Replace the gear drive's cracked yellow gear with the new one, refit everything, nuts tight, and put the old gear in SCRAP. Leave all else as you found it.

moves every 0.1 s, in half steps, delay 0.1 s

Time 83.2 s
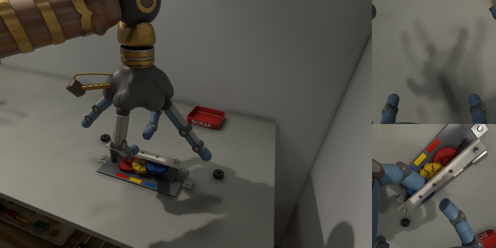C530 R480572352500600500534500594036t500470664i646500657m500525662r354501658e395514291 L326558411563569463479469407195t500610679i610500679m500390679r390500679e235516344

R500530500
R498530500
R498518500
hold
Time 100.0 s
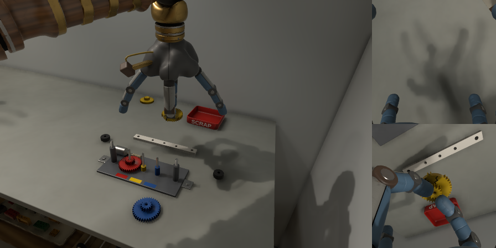C530 R496563380505599514502486599011t500485664i624500673m500516663r374500672e416504300 L326558411563569463479469407195t500610679i610500679m500390679r390500679e235516344

R546498585514512492500
R546498585516512493500t500513489i496500502m499481485r505500503
R546500583516510493500
R545510581514510492500t500514489i497500502m499480485r504500502
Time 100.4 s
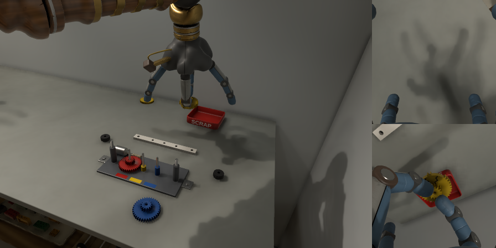C530 R507563400510597523510477597011t500485664i620500675m500516663r380500675e426496310 L326558411563569463479469407195t500610679i610500679m500390679r390500679e235516344

R540524574512510492500
R526540549512508492500
R512548522509506493500
R501532504505504495500
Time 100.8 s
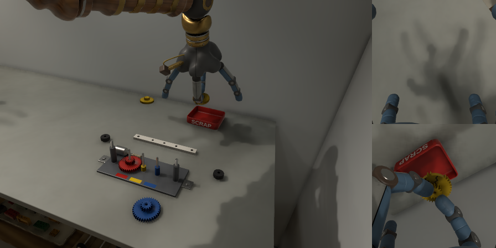C530 R517570416516594530516468593011t500486664i617500677m500516663r383500677e431487323 L326559412563569463479469407195t500610679i610500679m500390679r390500679e235516343

R498508498
hold
hold
hold
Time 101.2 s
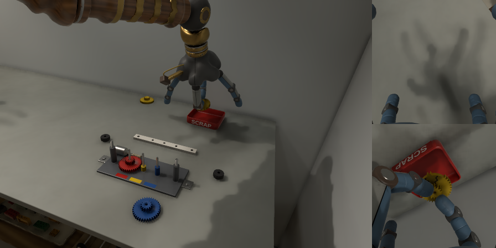C530 R517573417518593531516466593011t500485664i617500677m500516663r384500677e431487322 L326558411563569463479469407195t500610679i610500679m500390679r390500679e235516343

hold
R500524502
R499550506
R499546506
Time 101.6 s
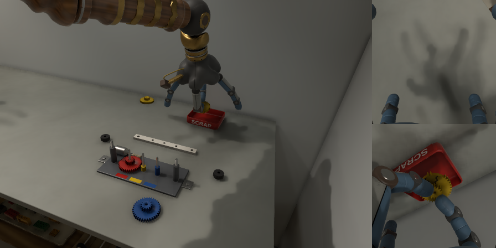C530 R517577417518593531516466593011t500485664i617500677m500516663r384500677e431486324 L326558411563569463479469407195t500610679i610500679m500390679r390500679e235516344

R500530502
R496512497
R494500497
hold
